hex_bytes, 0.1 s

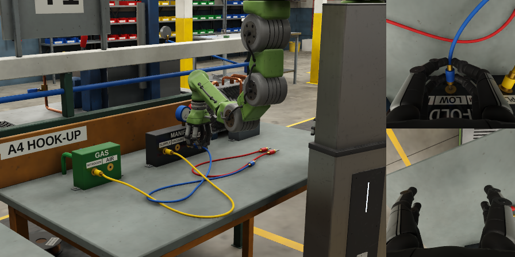R 556 516 1975, 0 100 0, -87 0 -49, 126, tips 18 -74 147, 18 74 147, -18 74 147, -18 -74 147. L 21 551 1881, 0 100 0, -72 0 -70, 2, tips 18 7 145, 18 -11 145, -18 -14 145, -18 14 145. Base. Camera 609, 0 25 97, 100 0 0

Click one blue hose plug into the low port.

8008008008008008000008008008008008008008008008008008008007CA8027FE800800800FFF800800800800800800800800800800800800800800800
